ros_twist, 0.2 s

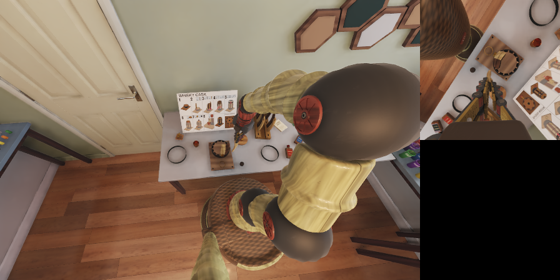R 392 -88 249, 0 0 -100, 88 47 0, 6. Base. Camera 39 173 945, 48 -13 -87, -26 -97 0

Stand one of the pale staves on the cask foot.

twist: {linear: {x: -0.012, y: 0.035, z: 0.001}, angular: {x: 0.01, y: -0.01, z: 0.75}}
gripper: {position: 0.000}
cmd_vel: {linear: {x: 0.000, y: 0.000}, angular: {z: 0.00}}
